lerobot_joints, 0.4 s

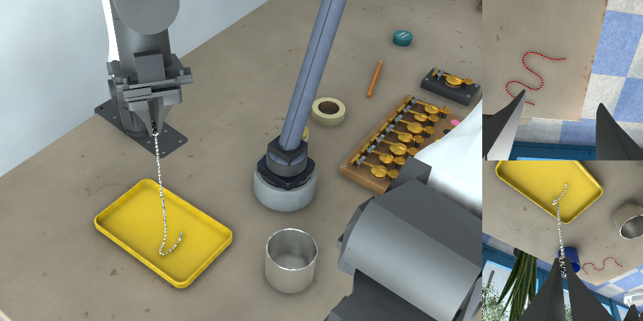R joints 61 -7 88 79 92 2, 190 -71 217, 19 28 -94, -85 52 -2, 7. L joints -2 -9 103 88 92 -2, 237 315 168, -2 4 -100, -1 100 4, 75. Camera 490 359 667, -52 -48 -71, -68 73 0
{"right_j1.pos": 61.3, "right_j2.pos": -6.6, "right_j3.pos": 88.3, "right_j4.pos": 78.8, "right_j5.pos": 91.9, "right_j6.pos": 2.2, "right_grip.pos": 9, "left_j1.pos": -2.4, "left_j2.pos": -9.3, "left_j3.pos": 102.6, "left_j4.pos": 87.6, "left_j5.pos": 92.1, "left_j6.pos": -1.6, "left_grip.pos": 100}

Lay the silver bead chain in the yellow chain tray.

{"right_j1.pos": 58.3, "right_j2.pos": -7.3, "right_j3.pos": 107.5, "right_j4.pos": 67.5, "right_j5.pos": 91.7, "right_j6.pos": 2.2, "right_grip.pos": 6, "left_j1.pos": -2.4, "left_j2.pos": -9.3, "left_j3.pos": 102.6, "left_j4.pos": 87.6, "left_j5.pos": 92.1, "left_j6.pos": -1.6, "left_grip.pos": 100}
